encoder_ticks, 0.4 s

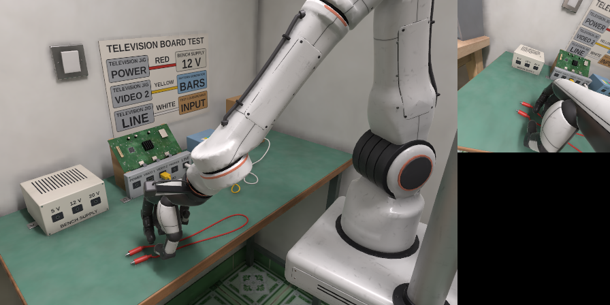R joints -55 5 138 -82 38 129, 416 330 35, 8 24 -97, 95 -30 0, 8, tips 24 45 155, 25 88 157, 9 61 106, -14 57 94, -30 55 85. Torso joints 464. Base. Camera -51 657 508, 57 -71 -41, -78 -63 0
1423,2105,3613,1119,2481,3517,8,24,45,155,25,88,157,9,61,106,-14,57,94,-30,55,85,464,0,0,2048

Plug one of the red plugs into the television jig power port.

1423,2136,3585,1117,2487,3526,8,24,45,155,25,87,157,9,62,106,-14,57,94,-30,56,85,464,0,0,2048
